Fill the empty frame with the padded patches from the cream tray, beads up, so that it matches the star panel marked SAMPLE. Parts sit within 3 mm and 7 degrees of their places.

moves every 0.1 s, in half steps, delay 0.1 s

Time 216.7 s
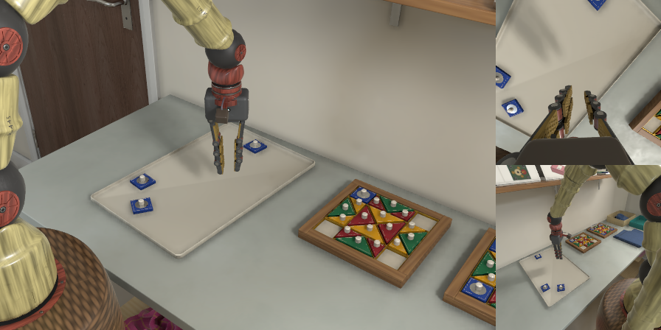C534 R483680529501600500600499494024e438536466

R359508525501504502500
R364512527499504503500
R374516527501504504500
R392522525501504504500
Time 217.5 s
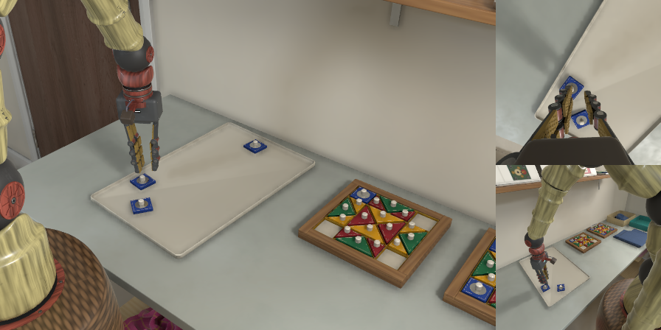C534 R438688538501600500599499489024e420537474

R492528503
R499524498
R501518497
R501508497
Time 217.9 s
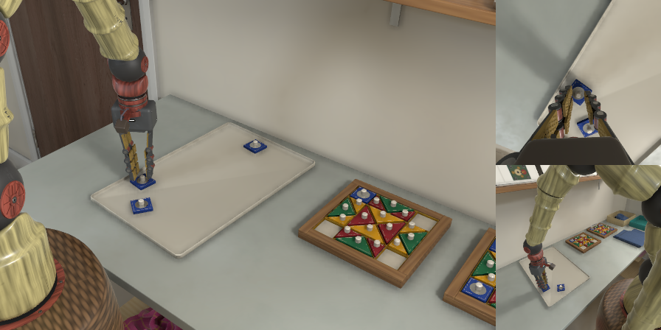C534 R437694538500600500599500488024e421541477

R499500498
hold
hold
hold
R499496498500500500484
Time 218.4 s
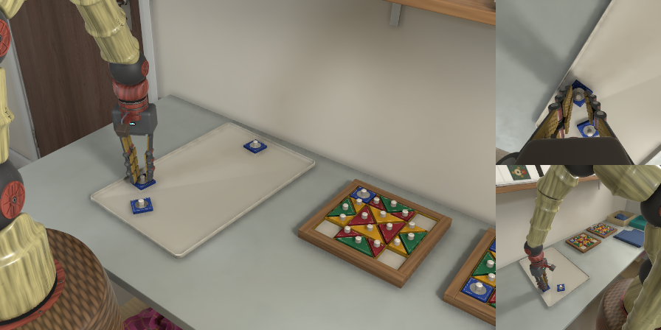C534 R437695539500600500599500488024e421541477

hold
hold
R501498497
hold
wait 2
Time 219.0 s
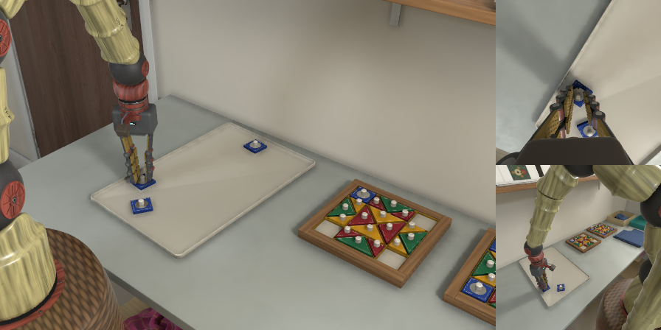C534 R437695539500600500599500488014e421541477

hold
hold
hold
R501486497
R501468497
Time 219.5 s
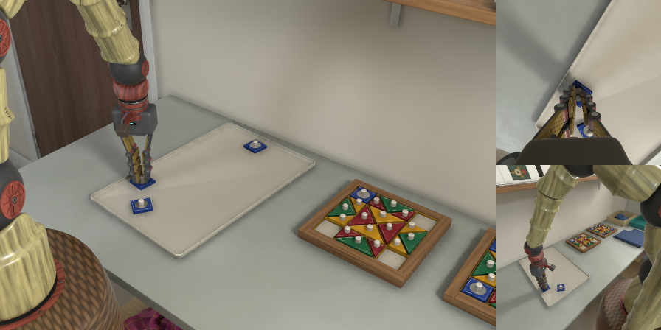C534 R437695539500600500599500488010e421541477

R512452492
R534450483
R563456468500498500500
R590464458
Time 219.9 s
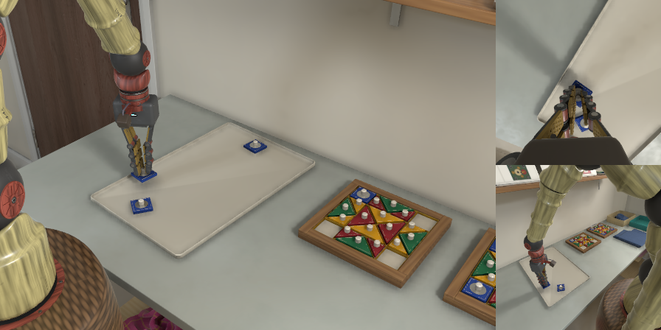C534 R441687537500600500599500488010e422536471

R609472450500498500500
R621476444500496500500
R628480440
R631486438499496498500
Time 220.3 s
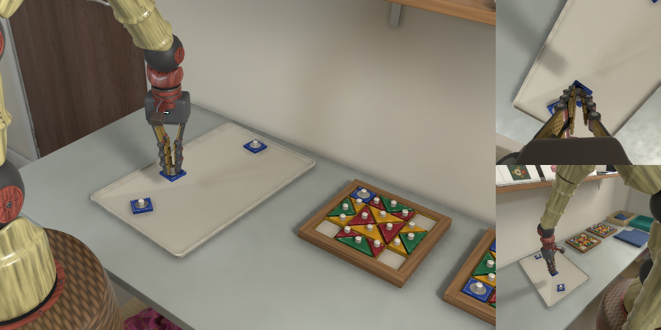C534 R464682527499600501600501491010e432533463

R633490440498496497500
R633492440498496497500
R633494440498496497500
R633498440499496498500
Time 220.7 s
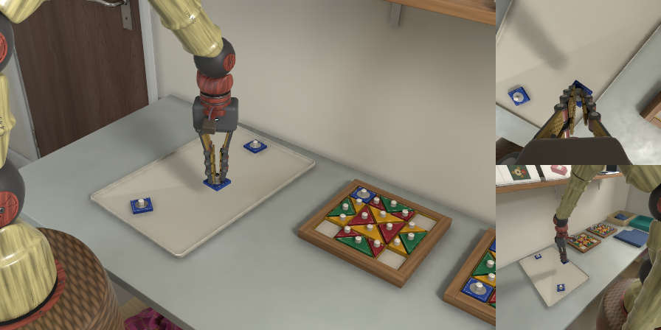C534 R491680515499600501600501493010e445535458

R633500440499496498500
R633502440499496498500
R631506441498496497500
R625510442498496497500
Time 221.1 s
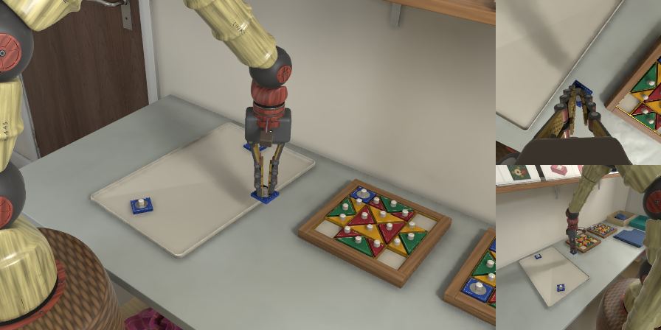C534 R517681503498600501600502496010e459540454

R612512448499496496500
R597512455501496497500
R572512465
R550510477
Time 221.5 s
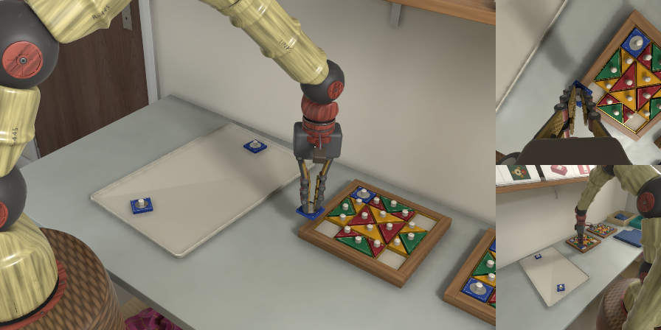C534 R539684494499600501600501499010e470547451

R526506488
R508502495
R502498499499498498500
R497496499499498498500
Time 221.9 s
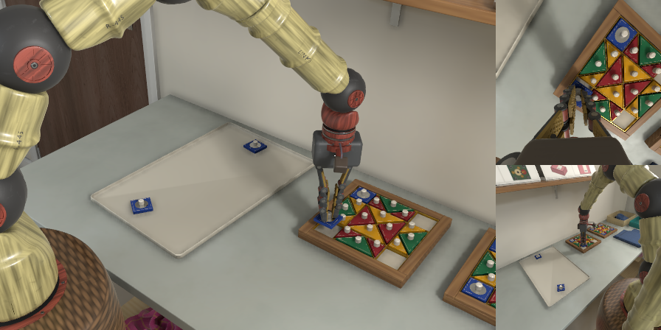C534 R544685491499600500600501499010e473549451

hold
R499500498
R502512499
R503522501
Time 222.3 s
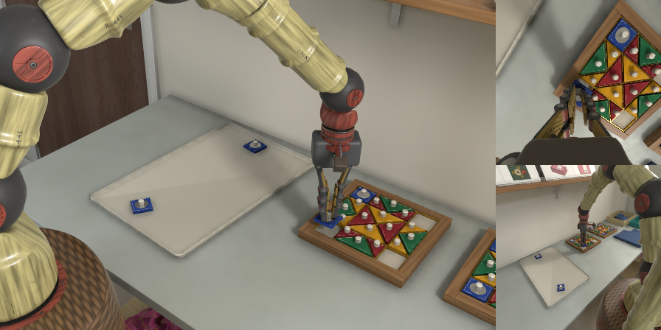C534 R544686491500600500600500500010e473549451

R502526499
R500520500
R499512498
R497508499
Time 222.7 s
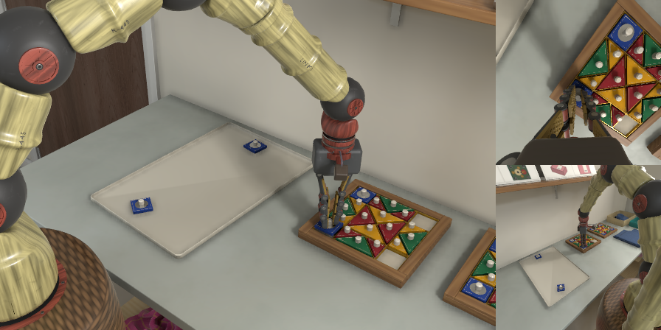C534 R545691491500600500600500500010e475552453

hold
hold
hold
R499498498500500500513
hold
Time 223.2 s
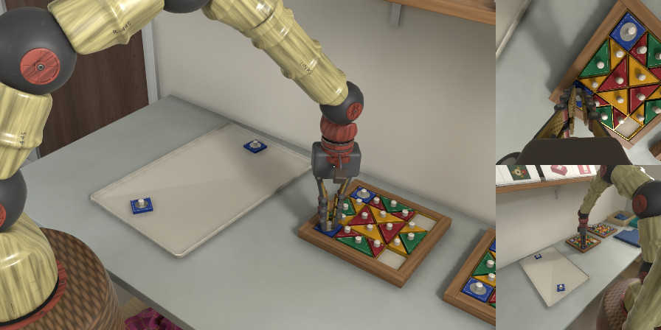C534 R545692491500600500600500500010e475552453

hold
hold
hold
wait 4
Re509498506
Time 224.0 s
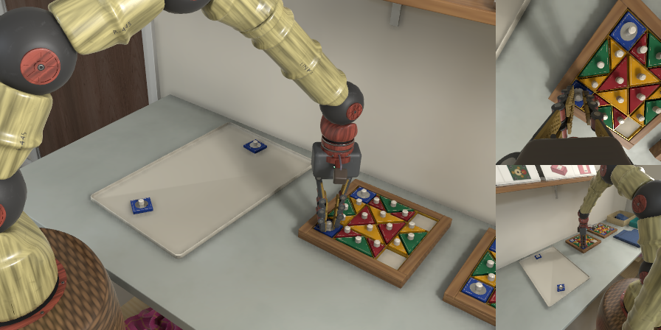C534 R545692491500600500600500500023e475552453

hold
hold
R499486498
R499468498
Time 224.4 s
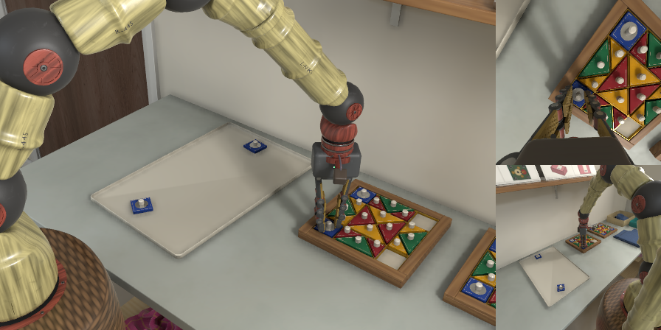C534 R545692491500600500600500500023e475552453

R485458503
R461460506500502500500
R429468513500506500500
R409472519500510500500
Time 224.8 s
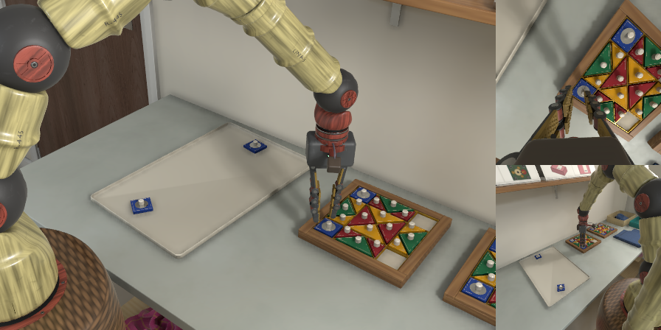C534 R538685493500600500600500498023e469545452

R389478525500512500500
R378484525501514502500
R372486527501516502500
R371490525499516503500
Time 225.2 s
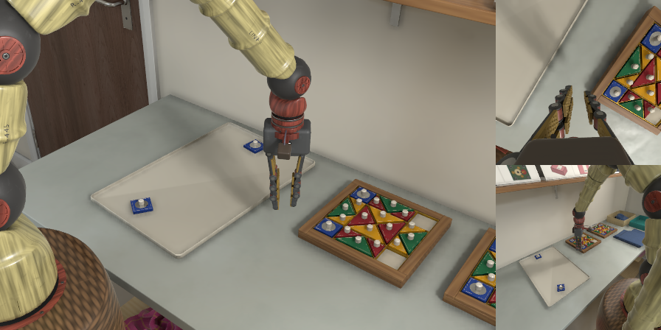C534 R514681498501600500599499488023e455536452

R372492527499516503500
R372496527501516502500
R369498526501516502500
R369500526501516502500
